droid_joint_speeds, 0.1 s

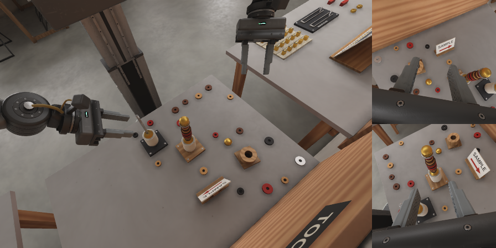R joints 85 53 -112 121 -25 -4 -108, 458 -153 348, 17 68 -71, 97 -25 0, 47. L joints 59 52 -59 116 -57 -23 -86, 569 212 403, 52 -48 -71, -66 -75 2, 47. Torso joints 927. Base. Camera 788 -123 756, -48 22 -85, 57 81 -11

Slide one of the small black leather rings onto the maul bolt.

[0.00, 0.00, 0.00, -0.01, 0.00, 0.01, 0.00, 0.58, 0.04, -0.01, 0.01, -0.10, -0.03, 0.07, -0.06, 0.58, 0.000, 0.000, 0.000, 0.00]
